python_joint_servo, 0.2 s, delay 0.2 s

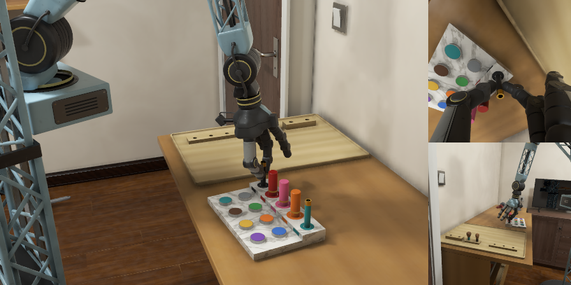R joints 43 38 1 129 9 3 -73, 457 -356 83, 14 -11 -98, 92 38 9, 9, tips 0 -18 175, 30 104 173, 0 14 178, -30 95 176. Torso joints 610. Camera -374 -1220 690, 56 72 -41, 78 -63 -4
arm.servo_j([0.746, 0.665, 0.009, 2.255, 0.151, 0.046, -1.271])
arm.gripper.move(0.009)
arm.move_thumb(0.000, -0.018, 0.175)
arm.move_index(0.030, 0.104, 0.173)
arm.move_middle(0.000, 0.014, 0.178)
arm.move_ring(-0.030, 0.095, 0.176)
torso.move(0.610)

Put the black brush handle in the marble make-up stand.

arm.servo_j([0.745, 0.667, 0.009, 2.256, 0.152, 0.045, -1.271])
arm.gripper.move(0.014)
arm.move_thumb(0.000, -0.021, 0.176)
arm.move_index(0.030, 0.106, 0.172)
arm.move_middle(0.000, 0.018, 0.178)
arm.move_ring(-0.030, 0.096, 0.175)
